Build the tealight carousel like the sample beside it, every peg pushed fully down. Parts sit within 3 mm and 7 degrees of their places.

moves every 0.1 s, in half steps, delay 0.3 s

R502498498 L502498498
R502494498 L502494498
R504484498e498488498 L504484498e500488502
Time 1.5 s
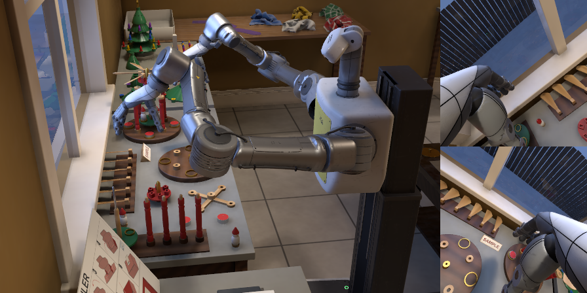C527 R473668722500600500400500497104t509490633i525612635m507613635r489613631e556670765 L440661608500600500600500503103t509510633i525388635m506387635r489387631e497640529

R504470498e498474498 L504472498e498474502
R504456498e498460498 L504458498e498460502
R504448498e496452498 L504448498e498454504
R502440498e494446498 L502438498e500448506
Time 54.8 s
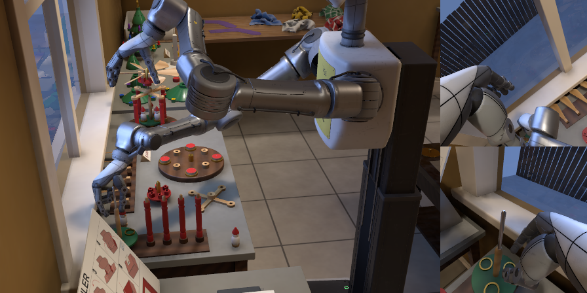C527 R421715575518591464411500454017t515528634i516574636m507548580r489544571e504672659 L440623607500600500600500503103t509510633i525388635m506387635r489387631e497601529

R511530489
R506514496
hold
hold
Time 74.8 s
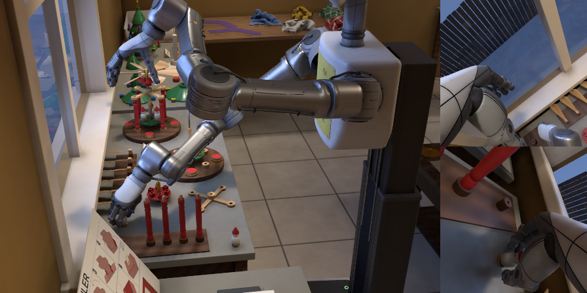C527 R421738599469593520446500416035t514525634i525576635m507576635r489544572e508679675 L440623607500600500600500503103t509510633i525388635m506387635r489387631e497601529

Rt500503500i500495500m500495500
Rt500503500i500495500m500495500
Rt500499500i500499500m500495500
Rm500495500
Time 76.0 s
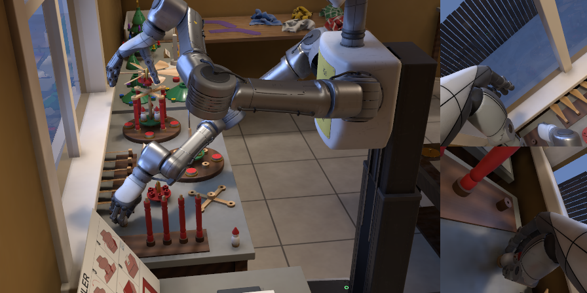C527 R421738599469593520446500416018t515531634i526567635m507566635r489544568e508679675 L440623607500600500600500503103t509510633i525388635m506387635r489387631e497601529

R519444577500504498500t501510497i499493498r500501497
R529454596t501511497m499495498r500501497
R537464602500504498500t501512497
R545472601500504498500t501512497i498493498r500501498
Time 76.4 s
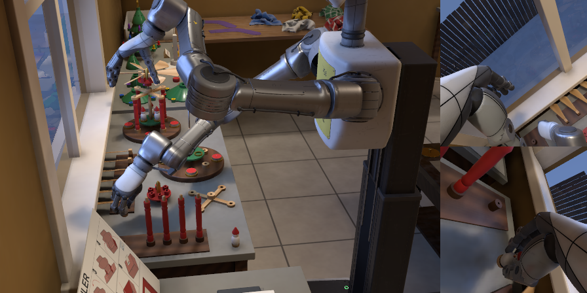C527 R422729604468593520445500416018t515532634i526566635m507565635r489544564e506676683 L440623607500600500600500503103t509510633i525388635m506387635r489387631e497601529

R551480599500506496500t501512497
R559484596
R565488594502504498500
R568490589502504498500
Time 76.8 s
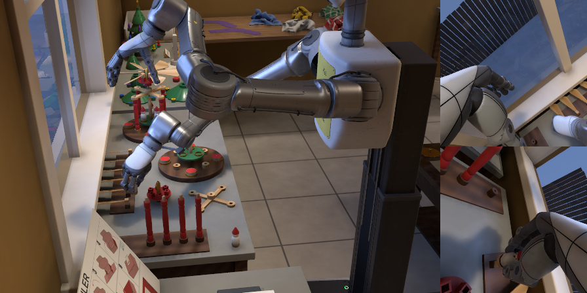C527 R429721624470593520443499418017t516532634i526566636m506565635r489545561e511676704 L440623607500600500600500503103t509510633i525388635m506387635r489387631e497601529

R572494587500504498500t501512497i499492498r500501500
R574494585500504498500t501511497e562482584
R578496585t501511497e566478582
R580498583502502496500t501512497
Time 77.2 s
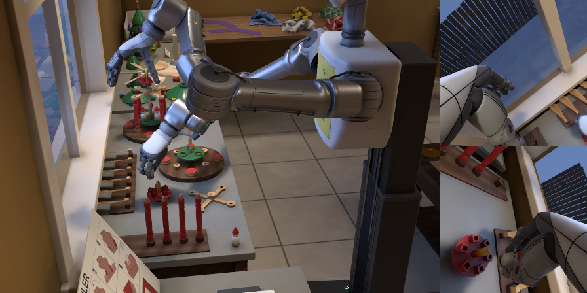C527 R441718643471593521441500419017t516532634i525566636m506565635r489546561e522675723 L440623607500600500600500503103t509510633i525388635m506387635r489387631e497601529

R580500581500502496500t501512497
R580500581500504498500t501512497
R578502583500504498500t501512497
R574506583t501512497
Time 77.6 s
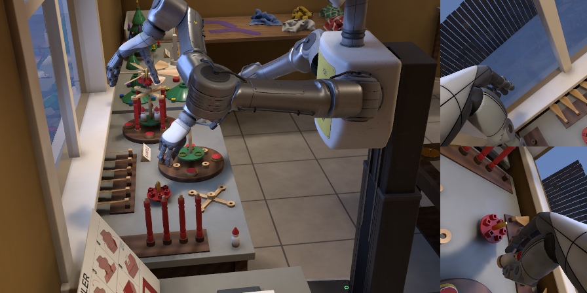C527 R456717660472594522439500421017t516532634i526566636m506565635r489547561e536672741 L440623608500600500600500503103t509510633i525388635m506387635r489387631e497602529

R566510586502502498500t501512497
R551512577502502498500t500512497
R528510560t500512497
R513508537t500512497
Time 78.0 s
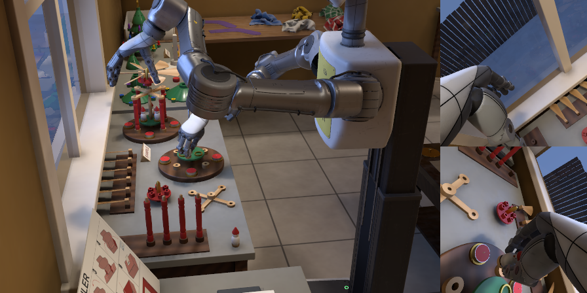C527 R472718677473594522438500422017t516532634i526566636m506565635r489547561e554665755 L440623608500600500600500503103t509510633i525388635m506387635r489387631e497602529

R505504518t500512497
Rt500512497
Rt500512497
R502498498t500512497
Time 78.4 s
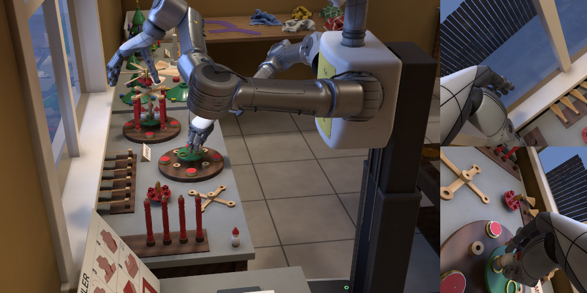C527 R478720690474594522437501422017t516532634i526566636m506565635r489547561e566657762 L440623608500600500600500503103t509510633i525388635m506387635r489387631e497602529

Rt500512497
Rt500512497
Rt500512497
Rt500512497
R502498494t500512497
Rt500512497
Rt500512497
Rt500512497
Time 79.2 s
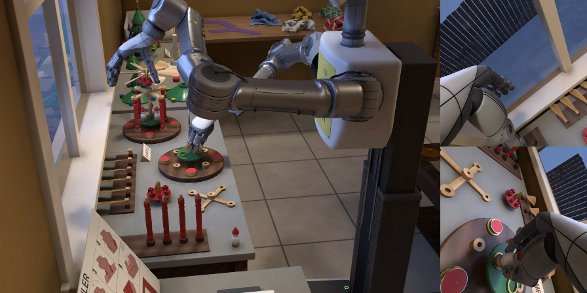C527 R479721691475594522437502422017t516532634i526566636m506565635r489547561e566656762 L440623608500600500600500503103t509510633i525388635m506387635r489387631e497602529

Rt500512497
R502498498500502498500t500512497
R502498500498504498500t500512497
R500498500496506496500t500512497
R500500500496506496500t500512497
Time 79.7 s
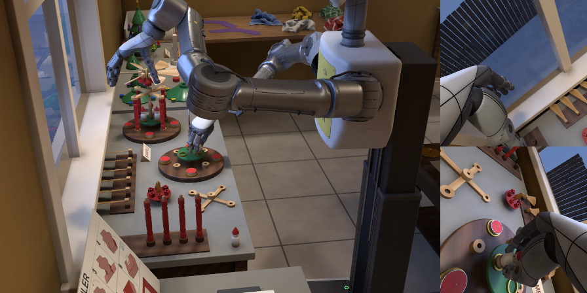C527 R478721691475594522437502422017t516532634i526566636m506565635r489547561e566657762 L440623608500600500600500503103t509510633i525388635m506387635r489387631e497602529

R500500498496506496500t500512497
R502500498t500512497
R502500500t500512497
R502502500t500512497
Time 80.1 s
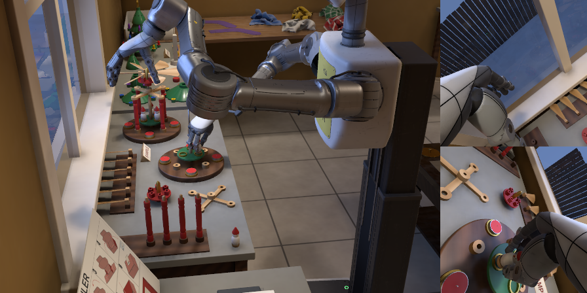C527 R478721691478595521434501425017t516532634i526566636m506565635r489547561e565657762 L440623608500600500600500503103t509510633i525388635m506387635r489387631e497602529

R502504498t500512497
R502506498t499511497
R502508498t499511497i498492497m500496499
R502506498t499512497
